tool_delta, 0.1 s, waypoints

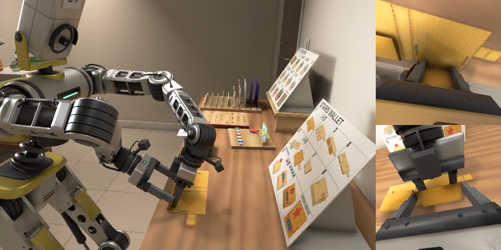R -40 460 787, 86 50 -9, -10 0 -99, 110. L -32 489 785, -35 94 3, -10 0 -100, 60. Base. Camera 505, 0 32 95, 100 -1 0

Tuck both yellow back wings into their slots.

R500500501500498500500 L502500509500500500501 B500500500
